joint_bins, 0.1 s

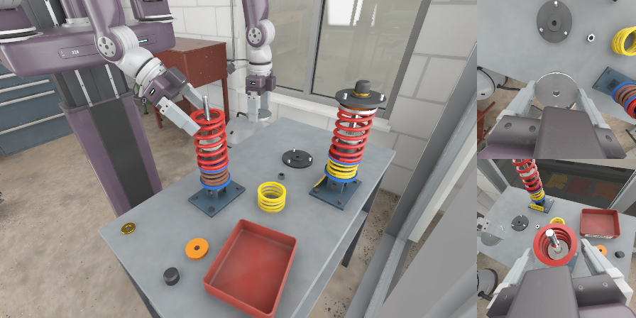R joints -31 17 64 94 0 -39 -1, 427 28 247, 60 36 -71, 52 -86 1, 94. L joints 14 43 34 92 1 12 -1, 410 277 168, 0 0 -100, 24 -97 0, 80. Torso joints 826. Base. Camera 838 -279 479, -57 59 -57, 74 67 -4

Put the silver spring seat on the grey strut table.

128 132 127 124 128 130 128 254 135 142 127 116 126 128 131 191 128 128 128 128
